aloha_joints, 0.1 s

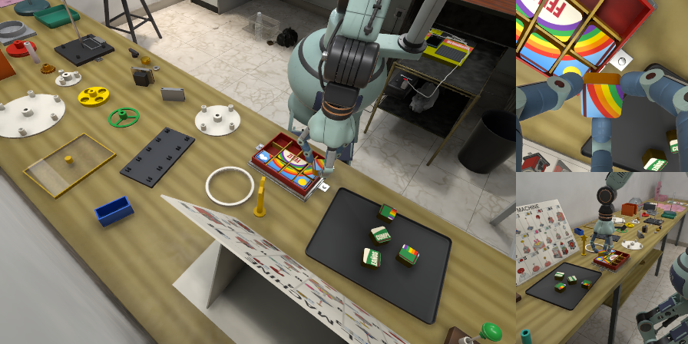R joints 12 18 120 5 31 -81, 381 -82 91, 1 1 -100, 42 91 1, 35, tips 0 -26 146, 22 12 146, -23 13 146. Torso joints 222. Base. Camera 850 -203 609, -63 -3 -78, -10 99 4
[0.207, 0.322, 2.099, 0.089, 0.546, -1.413, 0.25, 0.000, -0.026, 0.146, 0.022, 0.012, 0.146, -0.023, 0.013, 0.146, 0.222, 0.000, 0.000, 0.000]

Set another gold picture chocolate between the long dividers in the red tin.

[0.343, 0.289, 2.185, 0.125, 0.506, -1.354, 0.14, 0.000, -0.021, 0.144, 0.014, 0.008, 0.143, -0.014, 0.009, 0.143, 0.222, 0.000, 0.000, 0.000]
